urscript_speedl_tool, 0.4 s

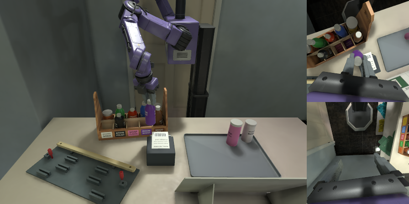R -130 219 1340, 0 100 0, 13 0 -99, 94. L -18 409 743, 15 96 25, 86 -1 -50, 24. Base. Camera 640, 0 49 87, 100 1 0

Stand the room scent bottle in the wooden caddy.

speedl(in_tool([0.000, 0.000, 0.000, 0.00, 0.00, 0.00]), a=5) # right
rq_move(0) # right
speedl(in_tool([0.069, -0.087, 0.074, 0.05, 0.01, -0.17]), a=5) # left
rq_move(255) # left
set_base([0.000, 0.000, 0.000])
